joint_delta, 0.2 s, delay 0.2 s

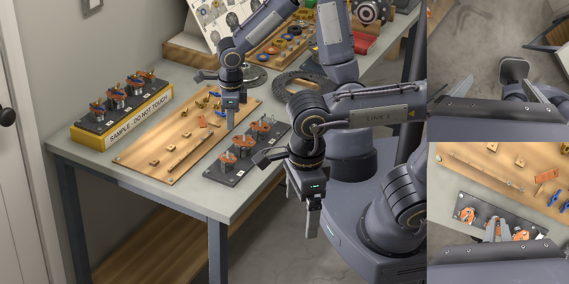R joints 3 8 -19 121 -23 46 9, 332 -342 103, 0 0 -100, -26 -97 0, 10. L joints 1 -5 5 99 -20 87 6, 342 285 309, 0 0 -100, 0 -100 0, 110. Torso joints 520. Base. Camera 718 1267 1210, -17 -80 -58, -98 21 -1

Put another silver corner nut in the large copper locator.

R499492499515494496505490 B500500500
